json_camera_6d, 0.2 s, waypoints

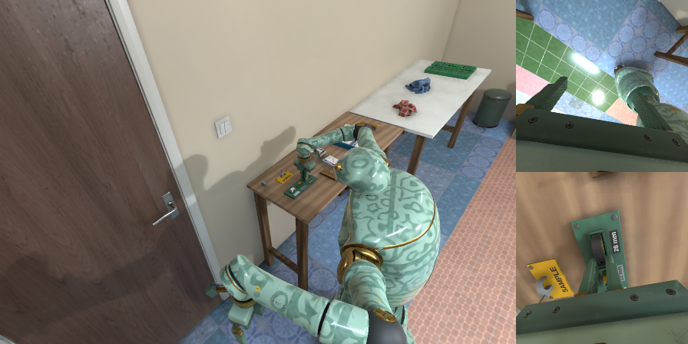R 260 30 1575, 11 77 62, 70 38 -60, 13. L -16 390 755, 11 77 63, 38 -62 69, 110. Base. Camera 1083, -11 -77 -63
{"right": {"position": [0.260, 0.030, 1.575], "rotation": [0.701, -0.506, 0.502, 0.704, 0.380, -0.600], "gripper": 0.013}, "left": {"position": [-0.016, 0.390, 0.755], "rotation": [-0.917, -0.165, 0.363, 0.383, -0.616, 0.689], "gripper": 0.110}, "base": [0.000, 0.000, 0.000]}

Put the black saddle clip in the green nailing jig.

{"right": {"position": [0.260, 0.029, 1.574], "rotation": [0.701, -0.506, 0.502, 0.704, 0.381, -0.600], "gripper": 0.028}, "left": {"position": [-0.016, 0.391, 0.755], "rotation": [-0.917, -0.165, 0.362, 0.383, -0.616, 0.689], "gripper": 0.110}, "base": [0.000, 0.000, 0.000]}
